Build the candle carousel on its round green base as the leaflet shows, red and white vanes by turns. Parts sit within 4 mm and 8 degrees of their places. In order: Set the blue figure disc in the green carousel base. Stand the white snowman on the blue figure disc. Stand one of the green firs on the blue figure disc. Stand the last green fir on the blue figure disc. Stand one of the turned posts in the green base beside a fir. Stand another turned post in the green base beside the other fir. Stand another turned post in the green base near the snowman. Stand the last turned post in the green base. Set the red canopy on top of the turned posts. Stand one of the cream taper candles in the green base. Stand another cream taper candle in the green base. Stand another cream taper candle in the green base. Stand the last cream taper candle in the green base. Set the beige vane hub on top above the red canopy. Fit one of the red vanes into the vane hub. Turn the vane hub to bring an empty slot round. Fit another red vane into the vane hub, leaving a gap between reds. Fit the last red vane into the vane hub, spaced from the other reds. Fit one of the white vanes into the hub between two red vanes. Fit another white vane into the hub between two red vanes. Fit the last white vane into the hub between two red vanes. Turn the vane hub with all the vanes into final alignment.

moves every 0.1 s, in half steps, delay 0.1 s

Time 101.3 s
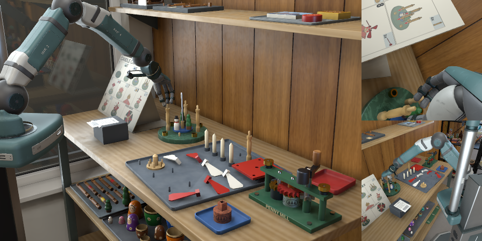C518 R483618687520598490549498587025t515526625i524567625m506567625e408519613

R520480410500514500500m501501500
R536494387501520498500
R554500381499522497500
R573504387498522499500
R588504394498524499500
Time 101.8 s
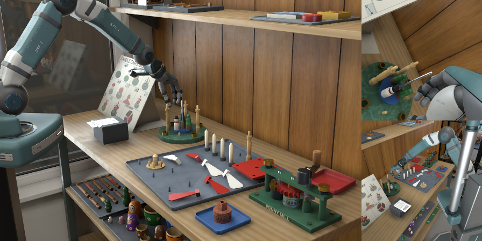C518 R493616661519597488563497578026t515526625i524567625m507567625e409514602

R600502401499524497500
R604502406499522497500
R607502412499520497500
R611502414499520497500
R611502414499518497500
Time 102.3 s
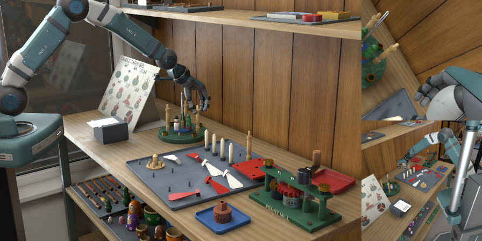C518 R520617638518597484577497564026t515526625i524567625m507567625e421520596

R610502416499518497500
R610502416500516496500
R608502415500516496500
R600506420499514497500
R589512431499512497500
